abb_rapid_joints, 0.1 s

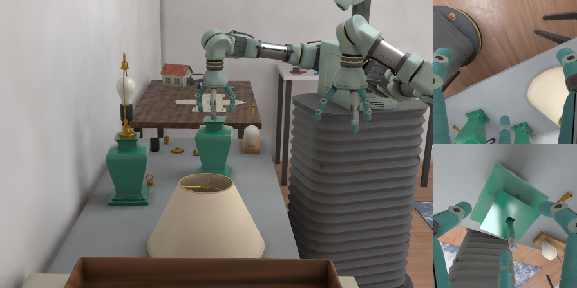R joints 98 12 -85 78 -129 126 -47, 536 -33 962, -2 -5 -100, -35 -93 5, 100, tips 0 -58 146, 51 29 146, -51 29 146. L joints 122 85 -87 123 -140 162 47, 289 438 1037, 0 0 -100, 22 97 0, 142, tips 0 82 147, 71 -41 147, -71 -41 147. Torso joints 278. Base. Camera 1015 1737 1421, -25 -92 -30, -97 26 1
T_ROB_R: MoveAbsJ [98.0,12.1,-84.8,77.8,-128.6,126.3,-47.4], vmax, fine, tool0;
T_ROB_R: g_MoveTo 100.5;
T_ROB_R: Set_thumb [0.0,-57.7,146.3];
T_ROB_R: Set_index [50.5,29.3,146.4];
T_ROB_R: Set_middle [-50.8,29.4,146.4];
T_ROB_L: MoveAbsJ [122.3,85.5,-86.8,122.5,-139.9,162.2,47.1], vmax, fine, tool0;
T_ROB_L: g_MoveTo 142.1;
T_ROB_L: Set_thumb [0.0,82.0,146.6];
T_ROB_L: Set_index [71.1,-41.0,146.5];
T_ROB_L: Set_middle [-71.1,-41.0,146.5];
Set_torso [277.9];
Set_base [0.0,0.0,0.0];

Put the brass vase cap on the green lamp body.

T_ROB_R: MoveAbsJ [98.8,12.0,-84.9,77.5,-128.2,126.8,-47.9], vmax, fine, tool0;
T_ROB_R: g_MoveTo 100.7;
T_ROB_R: Set_thumb [0.0,-57.9,146.3];
T_ROB_R: Set_index [50.7,28.6,146.5];
T_ROB_R: Set_middle [-50.5,29.3,146.5];
